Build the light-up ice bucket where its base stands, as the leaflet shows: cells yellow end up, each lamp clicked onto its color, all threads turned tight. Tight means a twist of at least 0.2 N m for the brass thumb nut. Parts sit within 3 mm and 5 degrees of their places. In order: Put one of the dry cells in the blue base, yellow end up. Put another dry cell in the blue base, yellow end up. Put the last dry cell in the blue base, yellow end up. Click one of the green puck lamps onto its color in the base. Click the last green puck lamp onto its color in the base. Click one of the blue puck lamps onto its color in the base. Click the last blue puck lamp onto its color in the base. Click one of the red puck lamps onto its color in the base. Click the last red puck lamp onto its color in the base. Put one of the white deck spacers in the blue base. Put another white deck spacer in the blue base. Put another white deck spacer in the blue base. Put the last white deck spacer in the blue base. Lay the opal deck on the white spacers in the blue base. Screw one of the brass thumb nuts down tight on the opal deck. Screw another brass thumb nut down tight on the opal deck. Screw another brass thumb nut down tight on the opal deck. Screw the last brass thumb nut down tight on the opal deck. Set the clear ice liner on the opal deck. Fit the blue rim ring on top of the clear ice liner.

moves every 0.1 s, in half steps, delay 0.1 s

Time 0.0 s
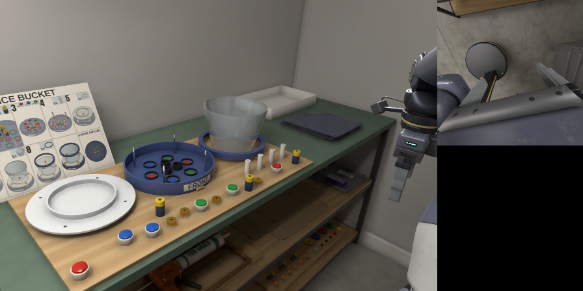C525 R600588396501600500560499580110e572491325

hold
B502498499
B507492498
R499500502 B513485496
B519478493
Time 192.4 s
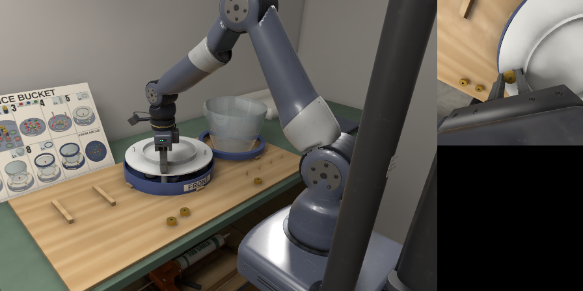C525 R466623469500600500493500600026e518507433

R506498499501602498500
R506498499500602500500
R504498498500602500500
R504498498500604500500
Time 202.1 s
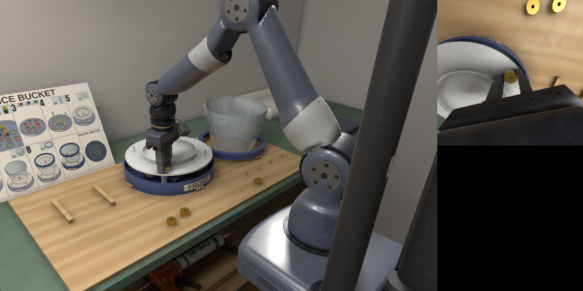C525 R467623469501600501466501406031e518507433

R501498498500402500500
R503498500500398500500
R503498500500398500500
R503500500500398500500
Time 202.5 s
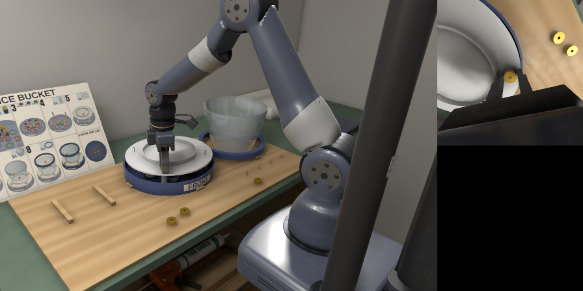C525 R467623469501600502539501408031e518507432

R503500500500398500500
R502498501500398500500
R502498501500396500500
R501498498498398499500
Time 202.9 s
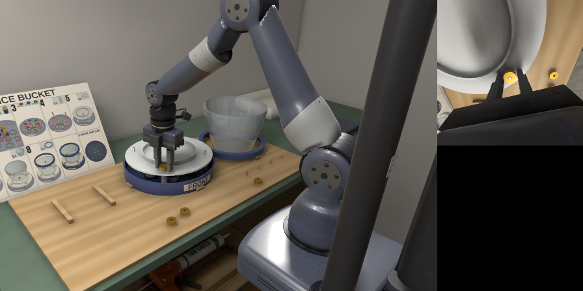C525 R467623469500600502593501463031e518506432

R501498498498400499500
R503500500500398500500
R503500500500398500500
R503498500500398500500
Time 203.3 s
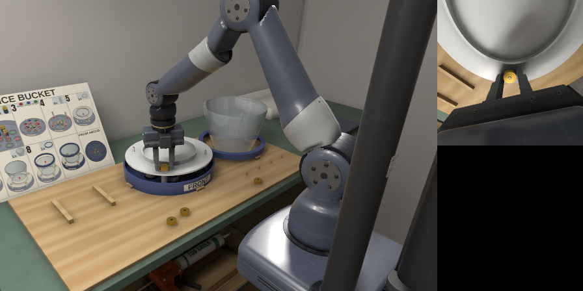C525 R467623469500600501592500539031e518507432

R501498498498398499500
R503498500498400499500
R503500500500398500500
R503498500500398500500
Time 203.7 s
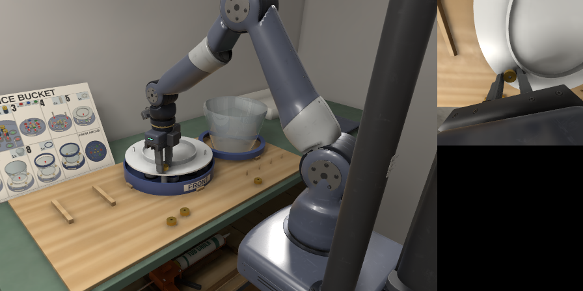C525 R467623469500600500538499592031e518507433

R501498498500398500500
R500498500500396500500
R502498501500398500500
R503498500500398500500
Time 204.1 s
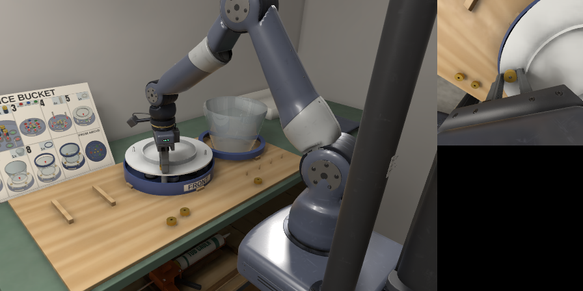C525 R467623469500600501462500592031e518507433

R503500500500400500500
R503500500500398500500
R502498501498398499500
R502498501498396499500
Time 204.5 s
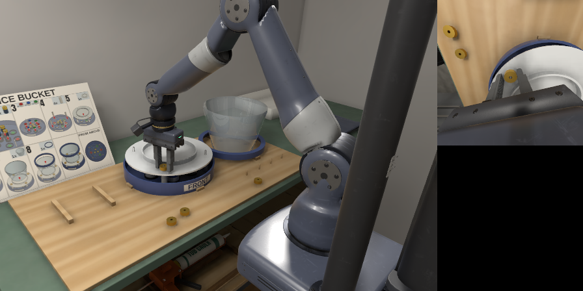C525 R467623469501600501408500539031e518507433

R501498498500398500500
R501498498500396500500
R503498500500398500500
R503500500500404500469
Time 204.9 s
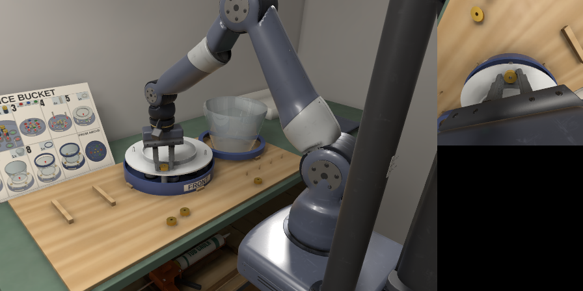C525 R467623469501600501411502454031e518507432

R503500500499434502500
R502498501499472502500
R502498501500490500500
hold
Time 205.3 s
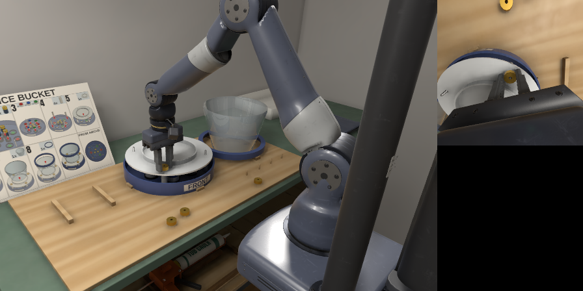C525 R467623469501600501430501429026e518507432

hold
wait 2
R502498501502546501500
R502498501502588501500
R502498501500602500500
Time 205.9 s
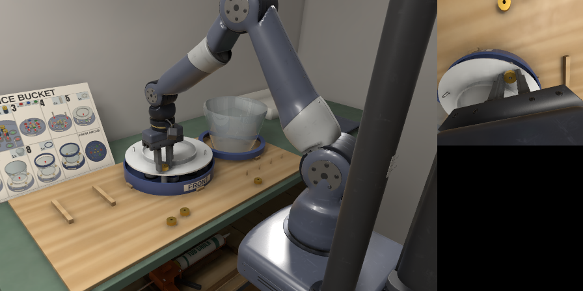C525 R467623468501600501421501439026e518507432

R503498502500604500500
R503498502500604500500
R504498501500604500500
R504498501503606500500
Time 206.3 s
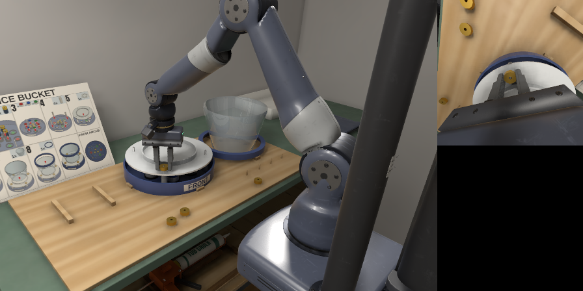C525 R466624468501600500402501521026e518507433

R504498501501606498500
R504498501500602500500
R504498501500604500500
R504498501500604500500
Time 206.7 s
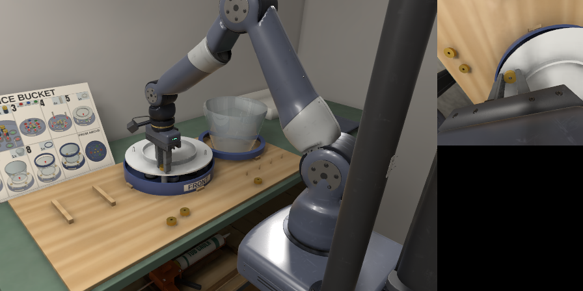C525 R466624469500600500438500579025e518507433

R504498501500604500500
R504498501500604500500
R506498499500604500500
R506498499500604500500
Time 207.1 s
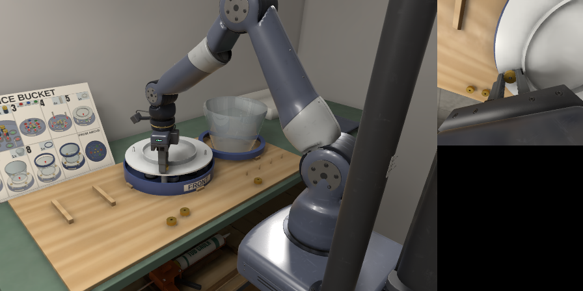C525 R466624469500600500513500599025e518507433

R506498499500604500500
R506498499500606500500
R504498498500606500500
R504498498500602500500
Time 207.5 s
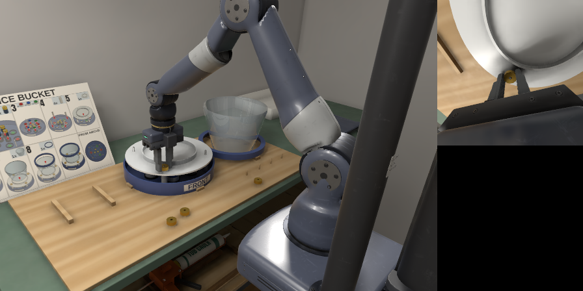C525 R466624469499600501585500552025e518507433

R504498498500602500500
R504496498500604500500
R504496498500604500500
R504496498500604500500
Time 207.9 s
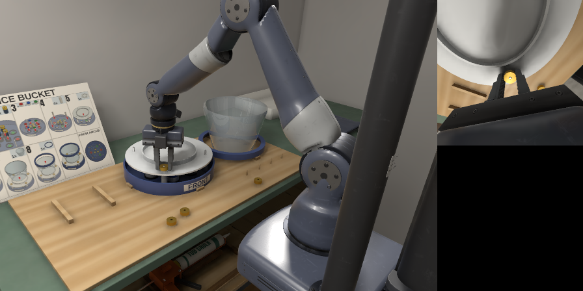C525 R466624469499600501599501486025e518507433

R503496500500602500500
R503496500500604500500
R503496500500604500500
R503496500500602500500
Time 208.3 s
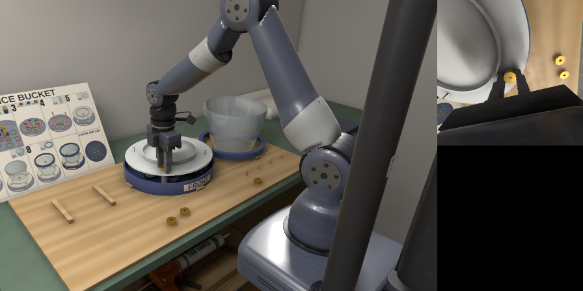C525 R467624469500600501559501419025e518507432

R503496500500604500500
R503496500500602500500
R503496500500594500500
R503496500500560500500
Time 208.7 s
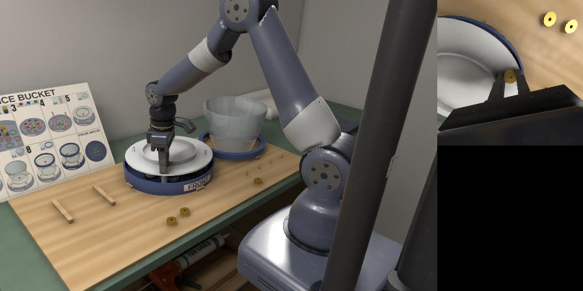C525 R467624469501600501485501401025e518507432

R502496501500522500510
R502496501500504500506
R503498500500492500500
R503498500500456500500
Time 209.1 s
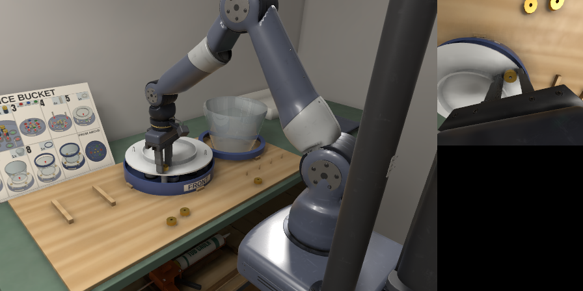C525 R467623469501600501459501409034e518507432

R503500500500418500500
R501500498500400500500
R501498498500396500500
R503498500500398500500
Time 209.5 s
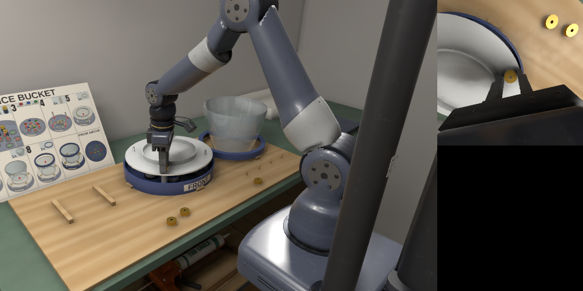C525 R467623469500600502520502402031e518507432

R503498500500398500500
R503500500500398500500
R503500500498398499500
R503498500498398499500
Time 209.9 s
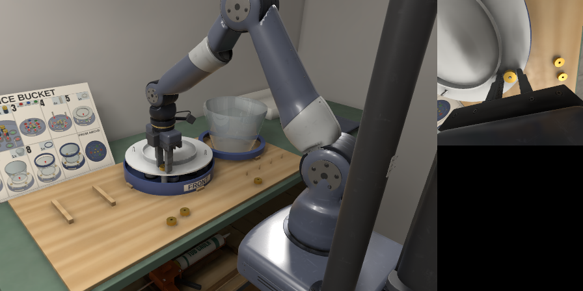C525 R467623469500600502577501436031e518506432

R500498500500398500500
R500498500500398500500
R503500500500398500500
R503500500500398500500
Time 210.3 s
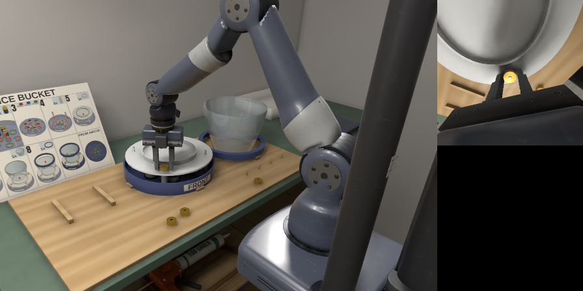C525 R466623469500600501600500510031e518507432

R503498500500398500500
R501498498498398499500
R503498500498400499500
R503498500500398500500
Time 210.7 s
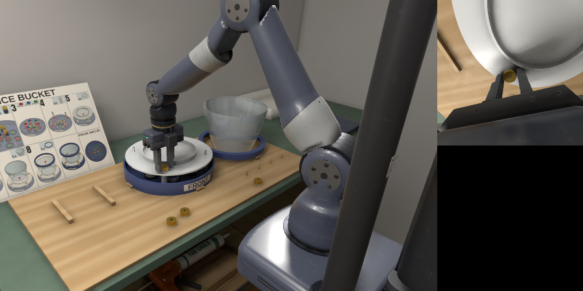C525 R467623469500600501564500577031e518507433

R503498500500398500500
R501498498500396500500
R500500500500398500500
R502498501500396500500
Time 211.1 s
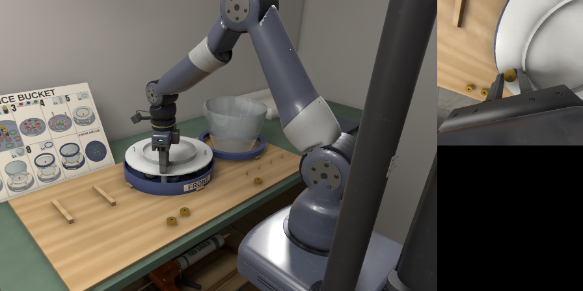C525 R467623469500600500491500600031e518507433

R503498500500398500500
R503498500500400500500
R503500500500398500500
R502498501500396500500
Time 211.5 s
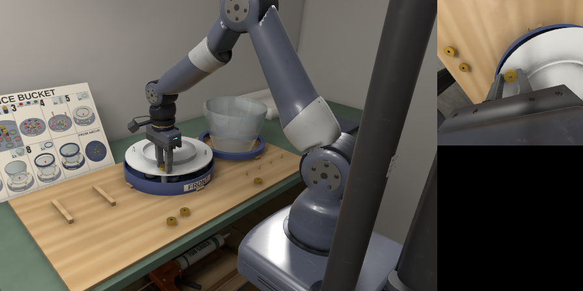C525 R467623469501600501424500565031e518507433

R502498501500396500500
R501498498500398500500
R501500498500398500500
R503498500500396500500
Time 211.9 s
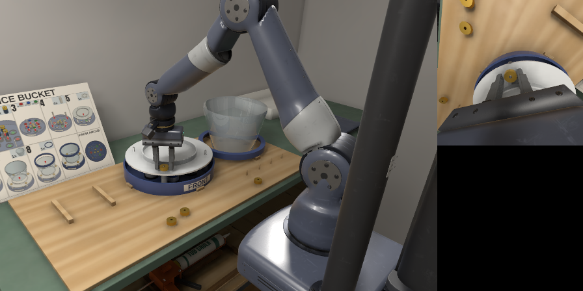C525 R467623469501600501400501492031e518507432

R503498500500402500469
R502498501500436500500
R503500500500470500500
R503500500500490500500
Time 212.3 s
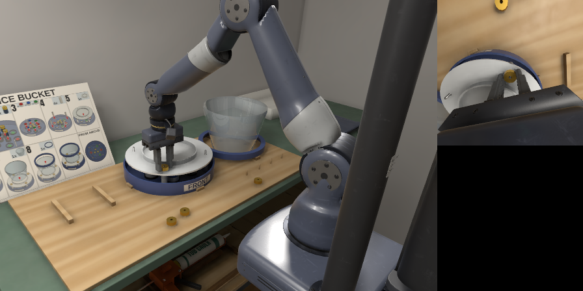C525 R466623469501600501426501432026e518507432

hold
hold
R503500500500542500500
R503500500500584500500
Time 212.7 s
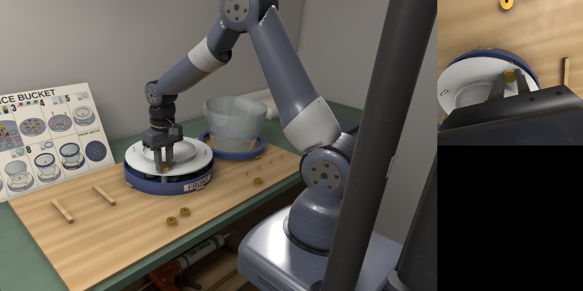C525 R466623469501600501427501432026e518507432

R503500500500600500500
R503500500500600500500
R503500500500598500500
R503500500500602500500
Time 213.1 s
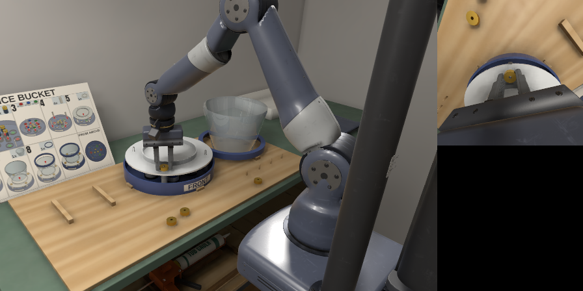C525 R466623469501600501401501490026e518507432

R504500501500600500500
R504500501500600500500
R504500501500600500500
R503498500502600501500
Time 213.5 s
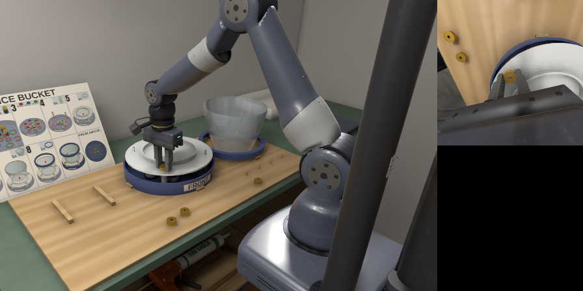C525 R466623469501600500421501561026e518507433

R503498500502600501500
R503498500500600500500
R504498501500600500500
R504498501502600501500
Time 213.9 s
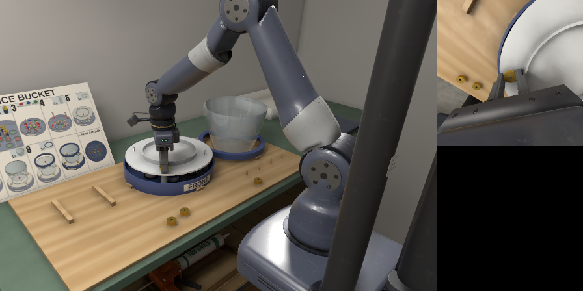C525 R466623469500600500485500599026e518507433

R503498500502598501500
R503498500500598500500
R503498500500600500500
R503498500500596500500
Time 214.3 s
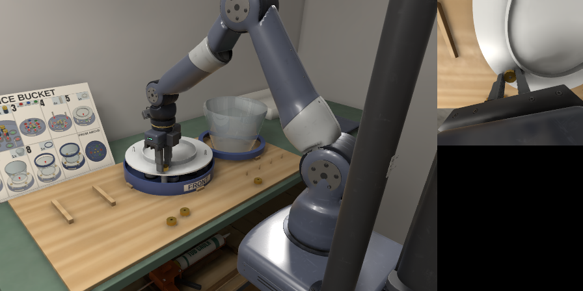C525 R466623469499600500558500582026e518507433

R503498500500580500500
R503498500500560500500
R503498500500552500500
R503498500500550500500
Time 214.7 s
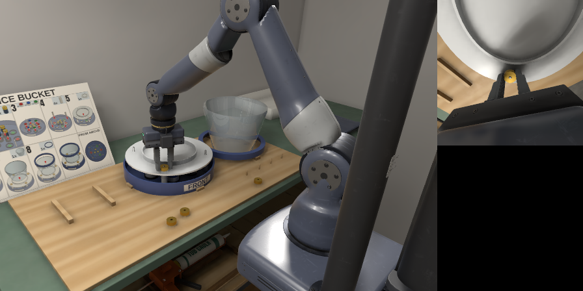C525 R466623469499600501594500535026e518507433

R503498500500548500500
R503498500500550500500
R503498500500550500500
R503498500500550500500
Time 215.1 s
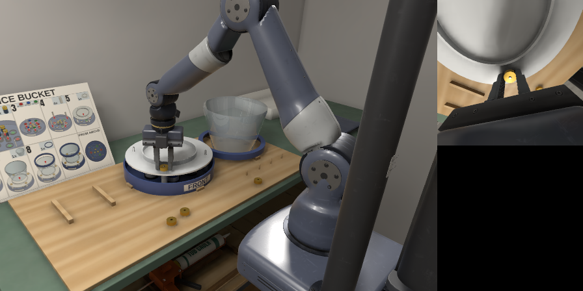C525 R466623469500600501600501497026e518507432

R503498500500550500500
R503498500500550500500
R503498500500550500500
R503498500500550500500
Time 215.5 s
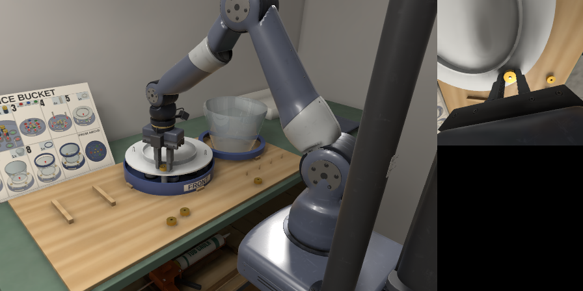C525 R466623469500600501590501456026e518507432

R503498500500552500500
R503498500500548500500
R503498500500536500500
R503498500500526500500
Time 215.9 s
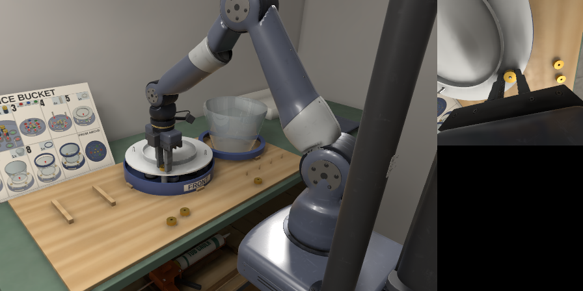C525 R466623469500600501571501430026e518507432

R503498500500520500500
R503498500500518500500
R503498500500518500500
R503498500500518500500
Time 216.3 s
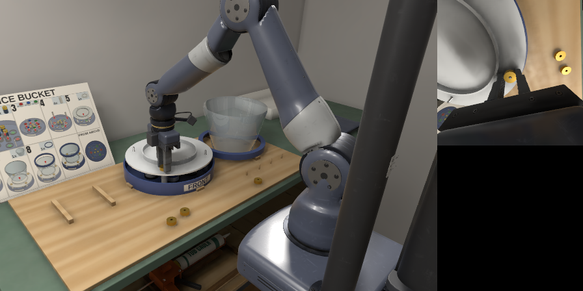C525 R467623469500600501559501419026e518507432

R503498500500518500500
R501498498502518501500
R501498498502518501500
R503498500500516500500
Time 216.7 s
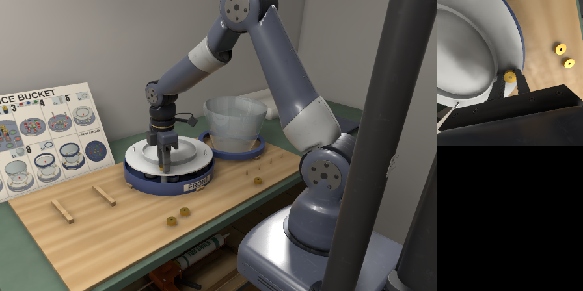C525 R467623469500600502546501411025e518507432

R503498500500516500500
R503498500500518500500
R503498500500530500500
R503498500500544500500
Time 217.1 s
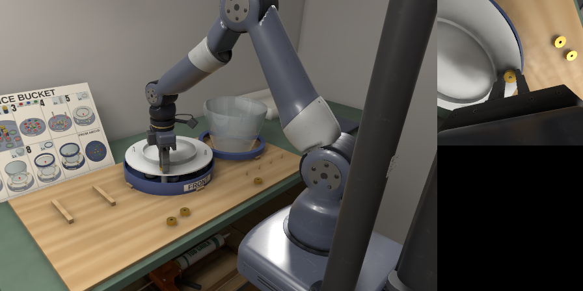C525 R467623469501600502536501407025e518507432

R503498500502552501500
R503498500500496500500
hold
hold
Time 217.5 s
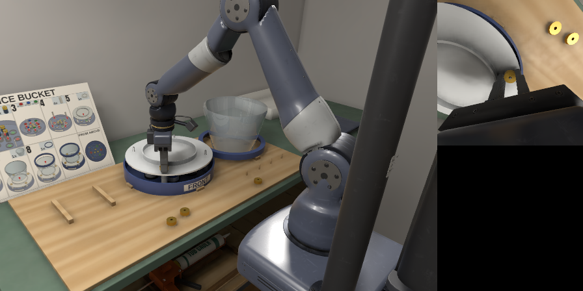C525 R467623469501600501521501402024e518507432

hold
hold
R501498498500496500510
R501498498500496500508
hold
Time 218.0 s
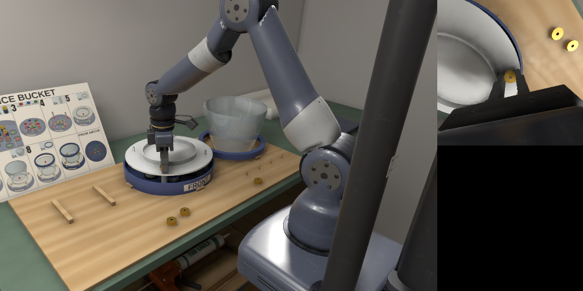C525 R467623469501600501522501403030e518507432

hold
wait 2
R502498501
R502488501
R504474498
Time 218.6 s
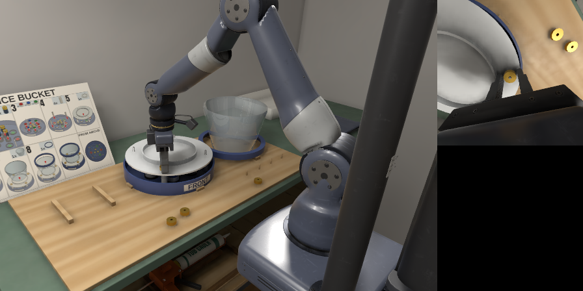C525 R467623469501600501523501403032e518507432

R511464486500478500500
R520464470500450500512
R527476458499428502500
R532494449499414502500
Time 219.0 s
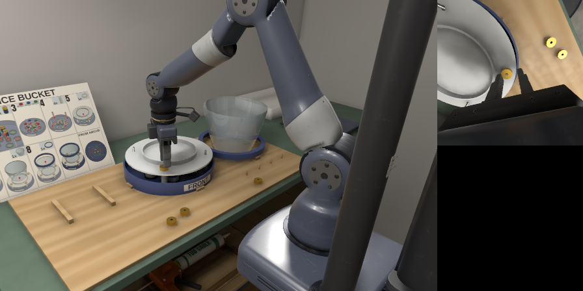C525 R469617466501600502541501409037e522503429

R536504444500408500500
R536506444498408499500
R534506443497406500500
R536506444497406500500
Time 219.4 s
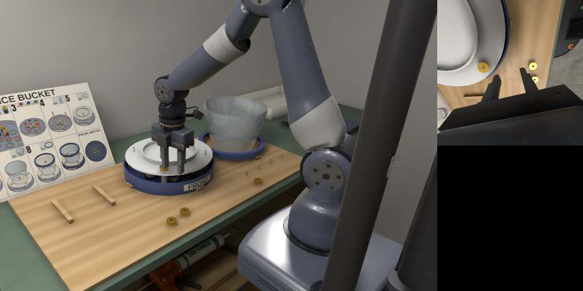C525 R476617454500600501589501455044e528498422

R534518446500408500500
R532536449500414500500
R523554464497438500500
R515564481497466500500
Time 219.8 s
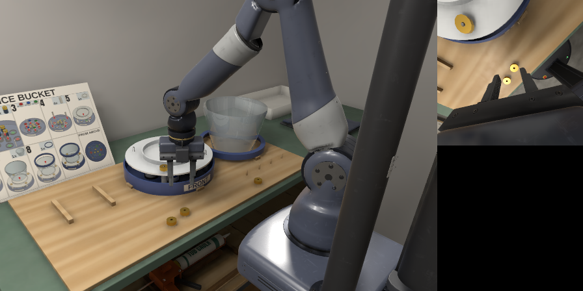C525 R483621442500600501597500522044e530496418

R507556491500484500500
R502536497500494500500
R503516500
hold
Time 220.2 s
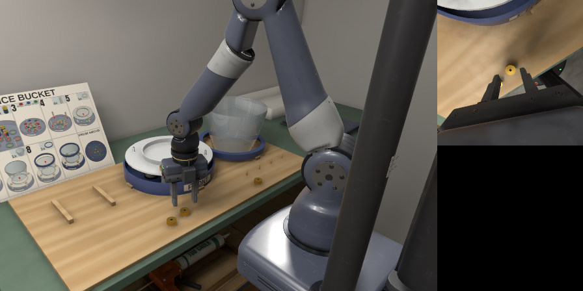C525 R484633439500600500592500539044e522500421

hold
hold
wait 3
R500516500502502501500
R500532500
